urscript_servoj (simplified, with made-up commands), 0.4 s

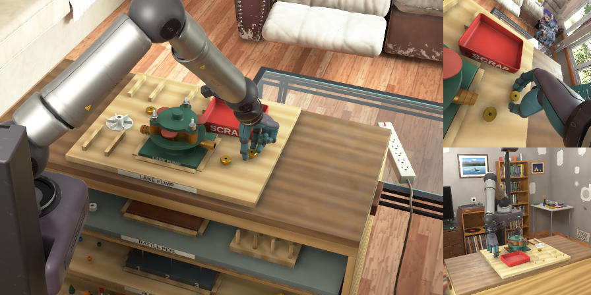R joints 58 52 12 88 19 12 -43, 494 -414 37, -8 4 -100, 88 -46 -9, 35, tips 15 22 124, 24 72 125, 7 72 125, -10 40 65, -22 40 58. Torso joints 786. Camera -941 -430 1107, 80 5 -60, 9 -100 3
servoj([1.0090, 0.9032, 0.2105, 1.5306, 0.3310, 0.2133, -0.7430])
rq_move(162)
set_thumb([0.015, 0.022, 0.124])
set_index([0.024, 0.072, 0.125])
set_middle([0.007, 0.072, 0.125])
set_ring([-0.010, 0.040, 0.065])
set_little([-0.022, 0.040, 0.058])
set_torso([0.786])

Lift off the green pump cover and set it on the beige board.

servoj([1.0051, 0.8666, 0.2040, 1.5409, 0.3331, 0.2355, -0.7341])
rq_move(161)
set_index([0.024, 0.073, 0.125])
set_ring([-0.010, 0.040, 0.066])
set_little([-0.022, 0.039, 0.059])
